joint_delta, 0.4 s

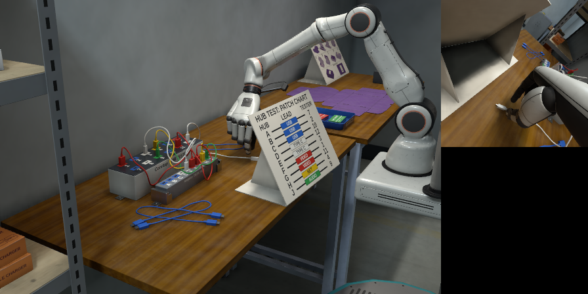R joints -5 28 95 16 78 -136, 581 165 931, 0 -4 -100, -17 98 -4, 7, tips 21 46 176, 22 86 178, 9 62 105, -14 57 94, -30 55 85. Torso joints 507. Base. Camera -192 1623 1560, 49 -80 -36, -85 -53 1

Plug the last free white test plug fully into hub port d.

R510500533522474481501t500500500i500500500m500500500r500500500l500500500
